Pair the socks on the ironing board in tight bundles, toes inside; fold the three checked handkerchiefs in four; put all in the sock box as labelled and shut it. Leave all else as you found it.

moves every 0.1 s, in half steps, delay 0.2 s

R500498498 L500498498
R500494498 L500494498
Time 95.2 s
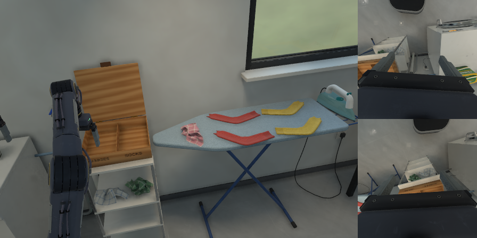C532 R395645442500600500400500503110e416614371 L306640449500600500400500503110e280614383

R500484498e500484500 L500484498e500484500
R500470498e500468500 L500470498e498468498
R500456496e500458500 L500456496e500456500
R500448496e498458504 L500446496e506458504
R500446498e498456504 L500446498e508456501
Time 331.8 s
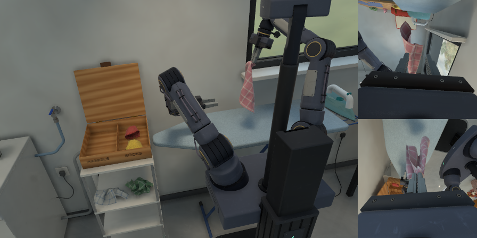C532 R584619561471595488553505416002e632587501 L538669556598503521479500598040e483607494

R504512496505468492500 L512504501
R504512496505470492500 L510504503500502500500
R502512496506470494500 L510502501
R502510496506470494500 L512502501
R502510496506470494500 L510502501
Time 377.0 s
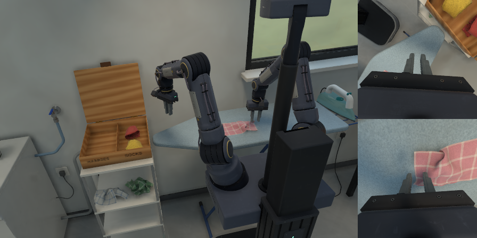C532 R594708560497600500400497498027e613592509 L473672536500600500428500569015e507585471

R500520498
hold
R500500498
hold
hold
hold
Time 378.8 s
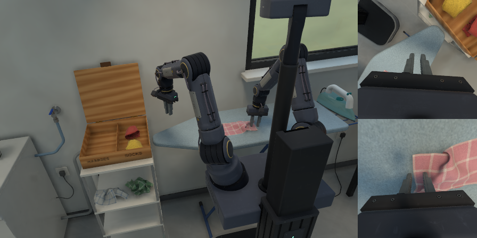C532 R594716560493600500400493501027e613595515 L473672536500600500428500569015e507585471

R496502498500500500489
R496500498
R496500498500500500484
R496500498
R496502498500500500494
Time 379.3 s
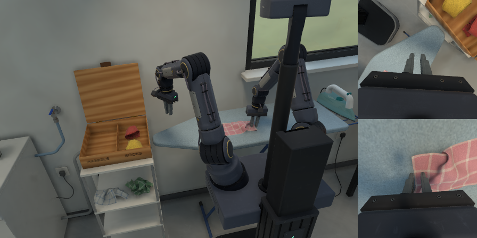C532 R593716560493600500400493502012e612596515 L473672536500600500428500569015e507585471

R496502498500500500495
R494504498
R494504496
R496504496
R498504496500500500490
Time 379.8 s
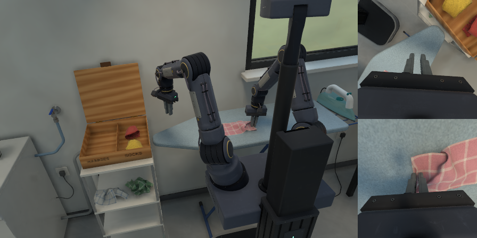C532 R592716560493600500400493502006e612596515 L473672536500600500428500569015e507585471

hold
R500502498
hold
hold
R502506498
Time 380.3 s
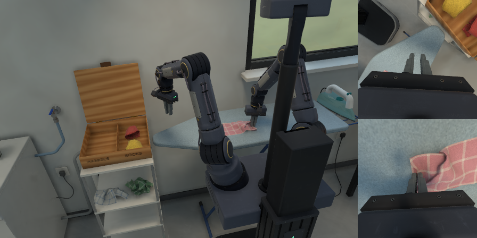C532 R591715560493600500400493502003e612595515 L473672536500600500428500569015e507585471

R502504498
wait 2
R504500498500500500527
R504494498500500502500
R506492498500500502500
R510490497500500502500
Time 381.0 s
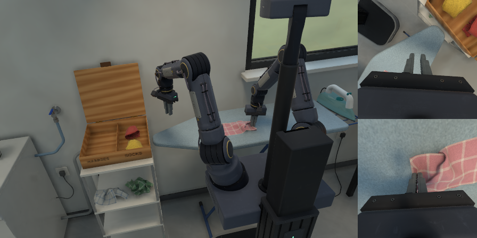C532 R591715560492600500400492501002e613595514 L472672536500600500428500569015e507585471

R508490497500500504500
R506492498
R506494496500500504500
R508494493500500504500
R507496491500500506500
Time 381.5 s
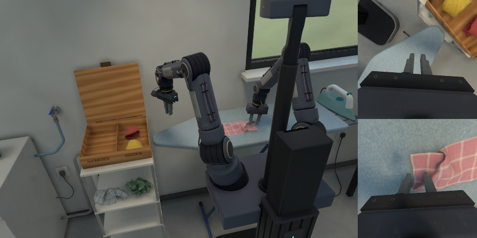C532 R592713560490599500401490502030e616594513 L473672536500600500428500569015e507585471

R507498491
R507498491500500504500
R506498494500500506500
R504502496
R502508498
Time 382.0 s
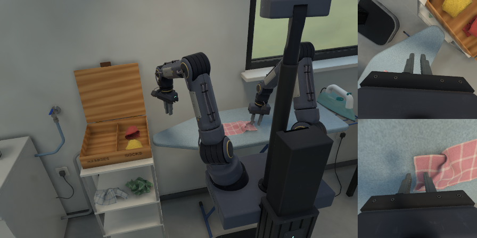C532 R594712558485599500401485501030e620593512 L473672536500600500428500569015e507585471

R500514498
R500516498
R502510498
R502504498
hold
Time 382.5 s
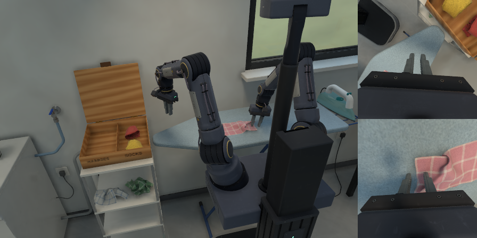C532 R594715558484599500401484501030e620594514 L473672536500600500428500569015e507585471

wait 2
R500500498
R500504498
R500504498
R500504498
R500504498
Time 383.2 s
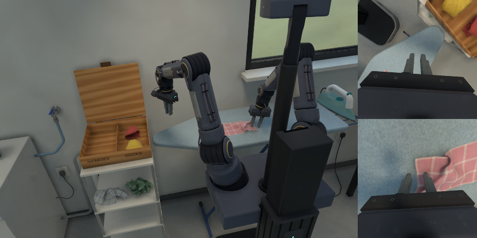C532 R594716558484599500401484502030e620595515 L473672536500600500428500569015e507585471

hold
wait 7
R500504498500500500496
hold
hold
hold
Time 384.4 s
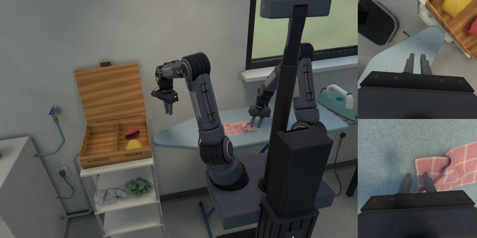C532 R594716558485599500401485502030e619595515 L473672536500600500428500569015e507585471

hold
R498504498
R496504498500500502495
hold
R494504498500500502495
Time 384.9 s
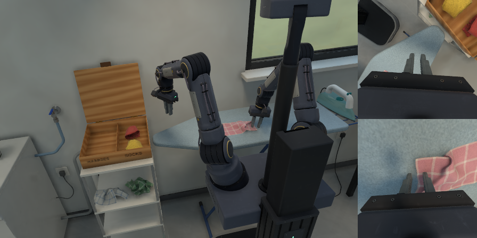C532 R594716558485599500401485502022e619595515 L473672536500600500428500569015e507585471

R492504499
R492504499500498502496
R490504499
R490504499500500502495
hold
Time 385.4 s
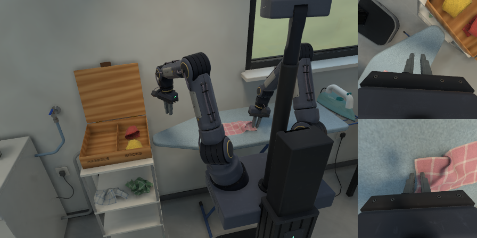C532 R594716558485599500401485501014e619595515 L473672536500600500428500569015e507585471

R492504499502500502497
R490504499
R492506499
R492506499
hold
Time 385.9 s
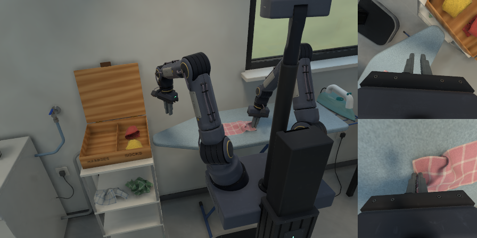C532 R592716558485599501401485501004e618595515 L473672536500600500428500569015e507585471

R494506498
hold
hold
hold
R496506496500500500500
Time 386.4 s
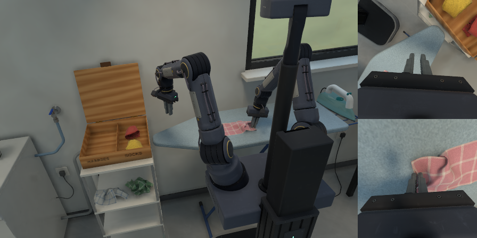C532 R591716558484599501401484501004e618595515 L473672536500600500428500569015e507585471

hold
hold
R498506498
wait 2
R504500498500500500500
R510494497500498498500
R512488497500498496500
R512482499500500496500
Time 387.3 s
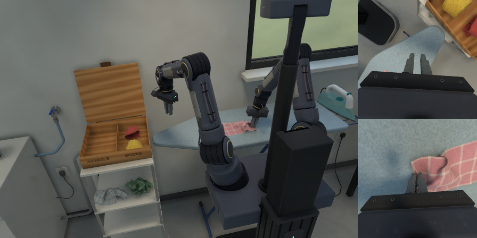C532 R591716558485599500401485501003e618595515 L473672536500600500428500569015e507585471

R510478499500500496500
R506478500500498494500
R502476500502496494500
R502476500502496496500
R500474500500496496500
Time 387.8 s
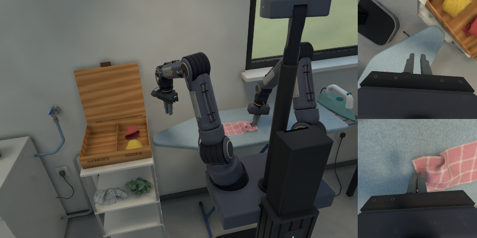C532 R594711558489599499401489500002e617592511 L473672536500600500428500569015e507585471

R502472502500496494500
R500470504500494494500
R500472504500496496500
R500482502500498498500
hold
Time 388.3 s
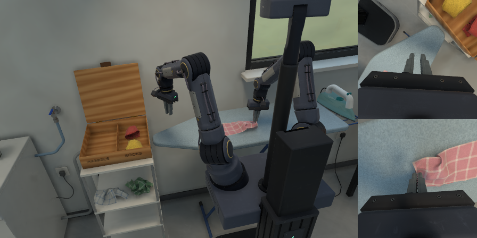C532 R594704559494600499400494495002e617590507 L473672536500600500428500569015e507585471

hold
hold
hold
R500504498 L533508509500490500517
R500508496500502498500 L566520523500480500500
R502510498 L583524530500476500500
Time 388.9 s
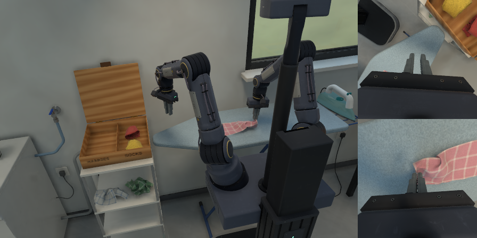C532 R593703560494600499400494495002e617590507 L473672536500600500427500569015e507585471

R502510498 L578524526500476500500e542504527
R502512498500502500500 L578526524500476500500e546504528
R502512496500504498500 L578526524500476500500e544506529
R500512496 L578528522500476500500e542508527
R500510498502502498500 L576530522500476500500e544510527
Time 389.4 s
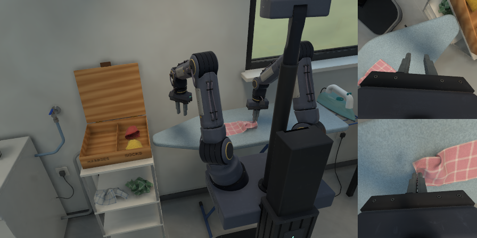C532 R594706559495600499400495497002e615591509 L494679544500600500414500551032e518585478

R502510498 L576530518502478498500e544512527
R502512496500502500500 L575530516502478498500
R500514496500504498500 L577530516500474498500
R500514498 L582532518500470498500
R498516498 L584534518500468496500
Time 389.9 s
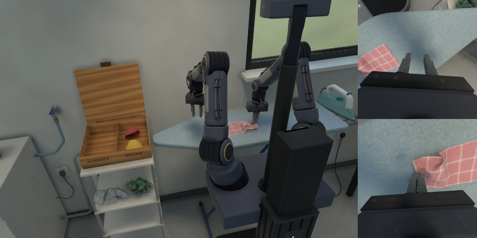C532 R594709559497600499400497499002e613592510 L512686549500600500406500533032e528588483

R498516496500500498500 L583536516502470496500
R498516496 L581538516502470496500
R498514496502502498500 L575538514500468496500e554528522
R500510498502502498500 L561536511500468496500e548528520
R500506498 L545536507502472496500e535524517
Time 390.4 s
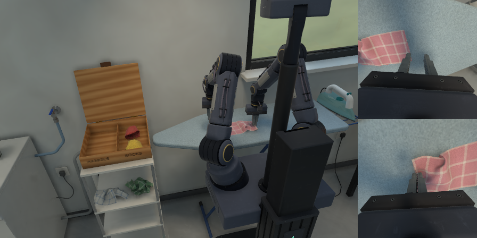C532 R593714559499600499400499500002e610594512 L536697555503600500400503502032e545595491

R498502498500500498500 L530536504502482498500
L518534501500494502500
L514534501498498504500
L510534501498500504500
L506534500500500504500
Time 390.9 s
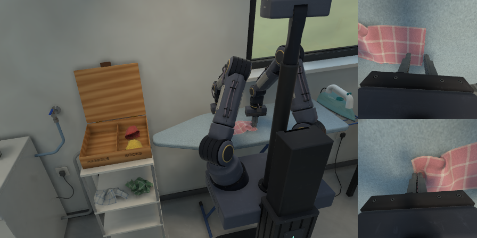C532 R593715559500600500400500501002e608595513 L546707556503600501401503485032e552601495

L504530500500500504500
L502518498
hold
hold
L500500498
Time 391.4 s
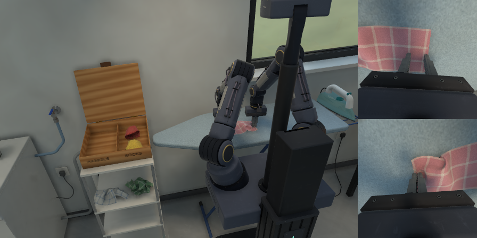C532 R593715559500600500400500501002e608595513 L547714557500600500401500485032e555604498

hold
R500500498 L500502498
R500504498 L500502498
R500506498 L500504498
R500504498 L500506498
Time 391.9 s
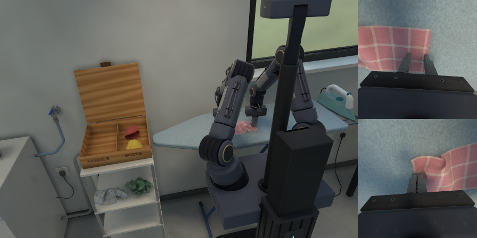C532 R593715559500600500400500501002e608595513 L547715557500600500401500485032e555605498

R500504498 L500506498
L498504498
L498504498
R500504496 L500506498
L500506498
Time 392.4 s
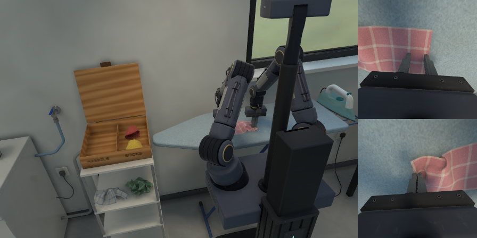C532 R593716559500600500400500501002e608595514 L547716557500600500401500485032e555605499

L500506498
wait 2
L500506498500500500493
hold
L500504498
hold
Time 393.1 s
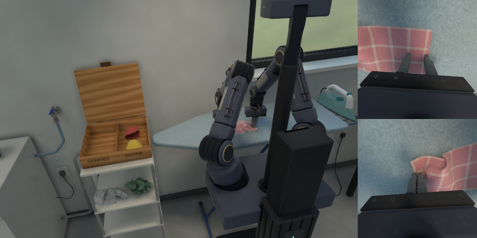C532 R593716559500600500400500501002e608595514 L547717557500600500401500485032e555606499

L500504496500500498496
hold
L502506498
hold
L502504496500500500494
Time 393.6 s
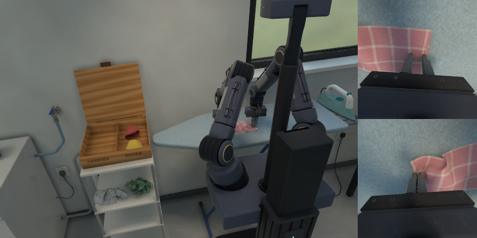C532 R593716559500600500400500501002e608595514 L547716557500600500401500485022e555606499

hold
hold
L502506498
L502506498500500498495
hold
L502504498
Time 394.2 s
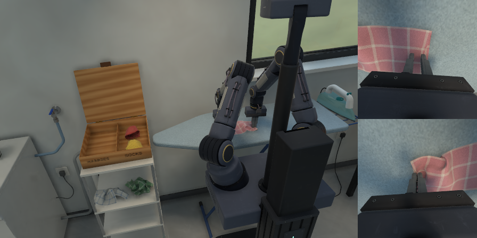C532 R593716559500600500400500501002e608595514 L547717557499600500401499485012e555606499

hold
L502504498500500500494
L504504498500500500494
L504504496500500498495
hold
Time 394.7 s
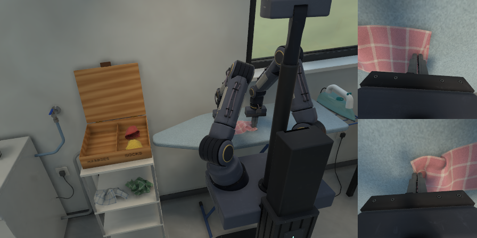C532 R593716559500600500400500501002e608595514 L547716557499600500401499485002e556606499

hold
L502506496
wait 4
L502504498
hold
hold
L500506498
hold
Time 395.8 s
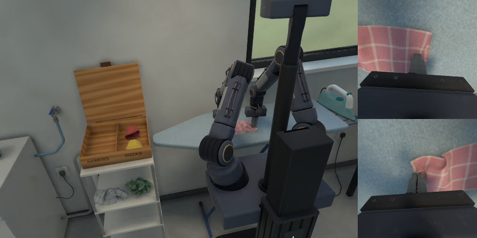C532 R593716559500600500400500501002e608595514 L547716557500600500401500485000e555606499

hold
L500496496500502500500
L498486496
L498480496
L496482496502500500540
L496488496502500498540
L494492496502500496540
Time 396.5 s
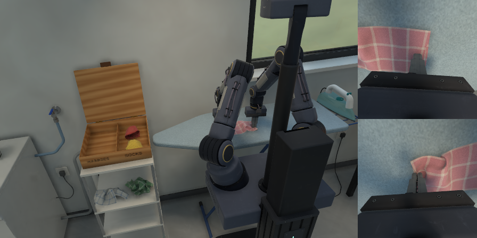C532 R593716559500600500400500501002e608595514 L547714556500600500401500486000e554604497

L494494496502500496540
L492496497500500498540
L492496497500500498532
L492498497502500496500
L496498496502500496500
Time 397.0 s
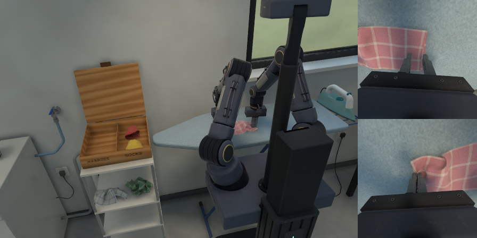C532 R593716559500600500400500501002e608595514 L545712556502600501401502486033e552602497

L496500496500500496500
L498502498
R500504498 L500508498
L502514498
L500518498
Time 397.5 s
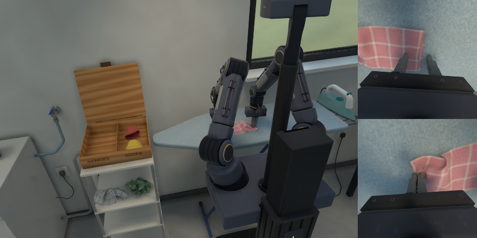C532 R593716559500600500400500501002e608595514 L544713556505600501401505486044e549601498

L500512498
L500504498
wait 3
L500502498
L500506498
L500508498
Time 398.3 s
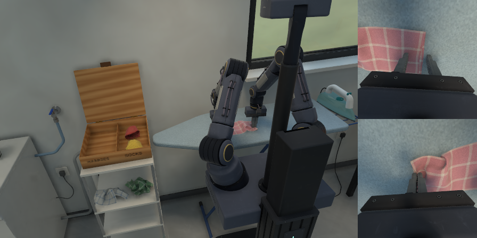C532 R593716559500600500400500501002e608595514 L544716556505600501401505486044e549603499

L500506500
L500508500
L500506500
hold
hold
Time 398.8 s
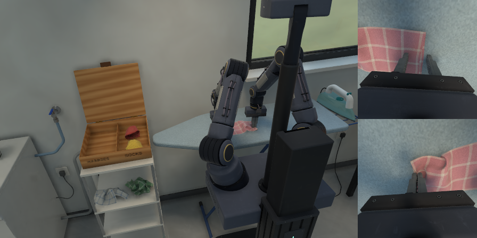C532 R593716559500600500400500501002e608595514 L544717556505600501401505486044e550603500

hold
L500504500
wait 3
L500504500502500500500
L500506500502500502500
hold
L500504500500500500496
hold
L502504500502500498492
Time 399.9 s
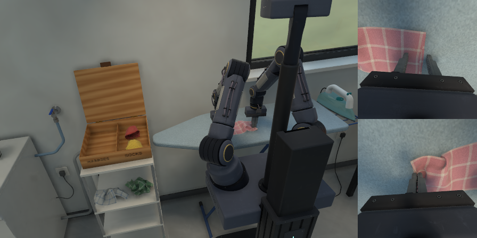C532 R593716559500600500400500501002e608596514 L544717556503600501401503486044e551604499

L504504500
L506504500500500500496
L508504499
L508504499500502498495
L506504498
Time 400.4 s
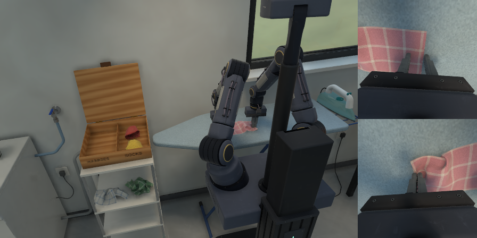C532 R593716559500600500400500501002e608595514 L545717556503600501401503486032e551604499

L504504498500500500497
L506504498
L506504498500500500496
L506506498
L506506498500500500496
